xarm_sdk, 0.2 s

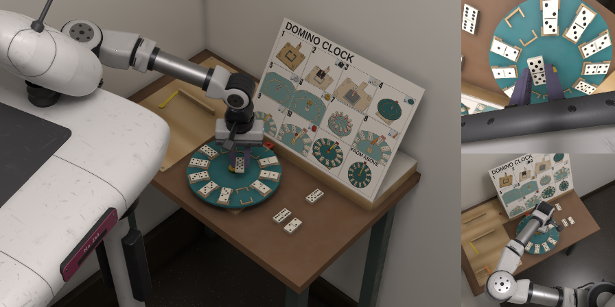R 632 -114 90, 0 0 -100, -41 91 0, 21. Base. Camera -527 -735 1422, 62 35 -70, 47 -88 -2
arm.set_servo_cartesian([631.6, -114.5, 90.4, -179.8, -0.3, -155.8])
arm.set_gripper_position(161)
base.move(0.0, 0.0, 0.0)

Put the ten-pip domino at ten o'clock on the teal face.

arm.set_servo_cartesian([670.3, -74.2, 90.3, -180.0, 0.2, -146.8])
arm.set_gripper_position(0)
base.move(-0.2, -0.1, 0.0)
